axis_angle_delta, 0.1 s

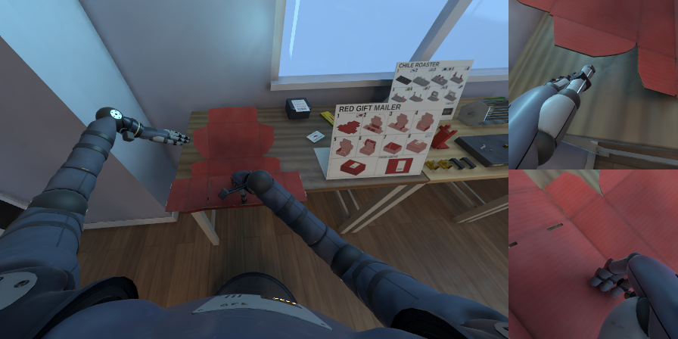R 465 97 817, -3 9 -100, 86 51 2, 77, tips 15 1 124, 21 91 126, 4 93 125, -12 93 121, -27 91 108. L 594 419 876, -10 -5 -99, -70 72 4, 29, tips 56 -104 75, 26 -141 100, 5 -154 102, -17 -145 97, -40 -123 85. Base. Head 5 52. Camera 122 6 1404, 62 5 -79, 9 -100 0

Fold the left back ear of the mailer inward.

right position: -0.4 0.0 -1.4; rotation: -0.28 0.96 0.09 2.5; gripper: 7.5; thumb: 0.3 0.1 0.0; index: 0.0 0.0 0.0; middle: 0.1 -0.1 0.2; ring: 0.0 0.0 0.0; little: -0.1 0.2 -0.1
left position: -1.2 0.0 1.9; rotation: 0.26 0.72 0.64 9.3; gripper: 2.9; thumb: 0.1 0.0 0.0; index: 0.0 -0.1 -0.3; ring: 0.0 0.0 0.0; little: 0.0 0.0 0.0
base: 0.0 0.0 0.0
